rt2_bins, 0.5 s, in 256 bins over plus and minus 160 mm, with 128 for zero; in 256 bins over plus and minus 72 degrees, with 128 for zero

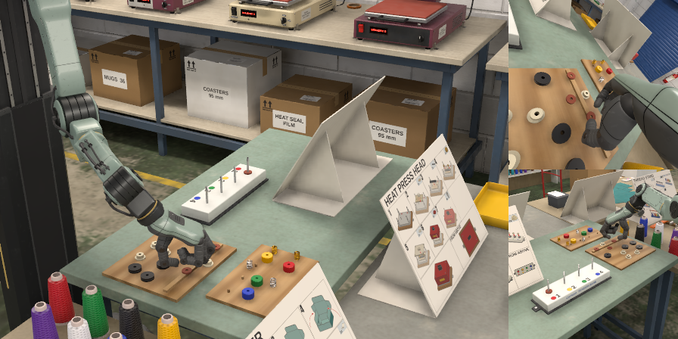R 609 -136 28, 0 0 -100, 77 64 0, 17, tips 22 31 128, 23 82 130, 8 53 90, -14 49 80. Base. Camera 1587 -1248 988, -52 74 -43, 82 57 -2

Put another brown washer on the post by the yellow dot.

0 128 128 118 128 128 128 217 128 128 128 128 128 128 128 128 128 128 128 128 128 128 128
